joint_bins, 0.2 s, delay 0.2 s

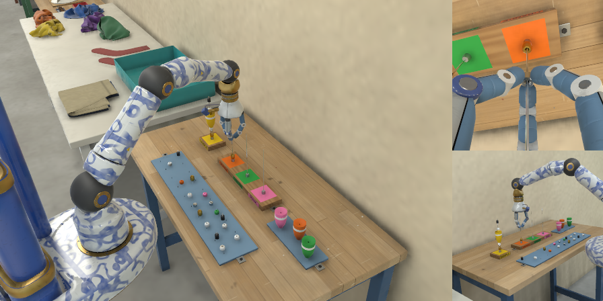R joints 1 43 8 69 -6 68 -22, 629 40 138, 0 0 -100, 87 49 0, 8, tips 0 -12 146, 11 6 146, -10 6 146. Torso joints 514. Base. Camera -287 -910 979, 56 60 -57, 71 -71 -5

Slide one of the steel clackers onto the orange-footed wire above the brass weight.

128 128 128 128 128 128 128 25 128 127 128 129 129 128 127 129 128 128 128 128 128
